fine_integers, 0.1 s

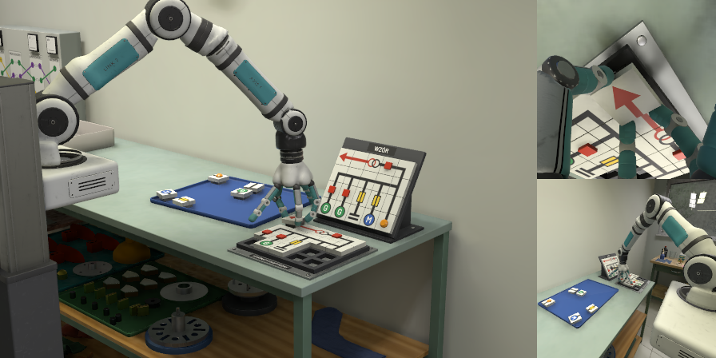R 574 -294 909, 0 -7 -100, 0 -100 7, 49, tips 0 -32 147, 112 -37 129, 17 27 146, -18 27 146, -117 -38 125. Base. Camera -882 -1652 1574, 68 68 -27, 70 -71 -1
57362,-29378,90916,30738,69,-9,4920,0,-3249,14657,11182,-3675,12895,1733,2733,14590,-1841,2732,14622,-11699,-3763,12496,0,0,0

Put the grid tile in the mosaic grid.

57310,-29302,90953,30722,120,9,3407,0,-2425,14356,11154,-3673,12918,1793,2368,14498,-1831,2216,14488,-11734,-3769,12474,-12,6,-2
